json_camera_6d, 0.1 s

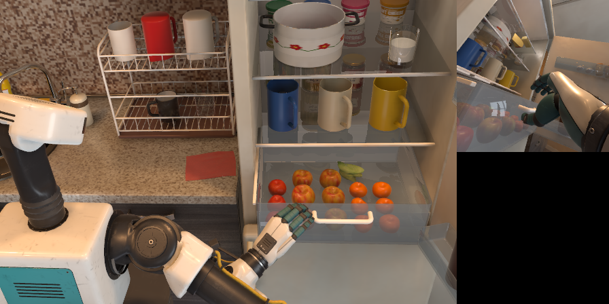R 163 168 1184, 67 -20 72, 30 -81 -51, 60, tips 15 9 124, 21 84 126, 4 85 126, -13 85 122, -27 87 109. Camera 963, -7 -80 -60
{"arm": {"position": [0.163, 0.168, 1.184], "rotation": [-0.680, -0.553, 0.482, 0.299, -0.809, -0.506], "gripper": 0.060, "thumb": [0.015, 0.009, 0.124], "index": [0.021, 0.084, 0.126], "middle": [0.004, 0.085, 0.126], "ring": [-0.013, 0.085, 0.122], "little": [-0.027, 0.087, 0.109]}}

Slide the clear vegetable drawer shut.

{"arm": {"position": [0.142, 0.205, 1.211], "rotation": [-0.850, -0.327, 0.414, 0.154, -0.904, -0.398], "gripper": 0.060, "thumb": [0.015, 0.010, 0.124], "index": [0.021, 0.084, 0.126], "middle": [0.004, 0.085, 0.126], "ring": [-0.013, 0.085, 0.122], "little": [-0.028, 0.087, 0.110]}}
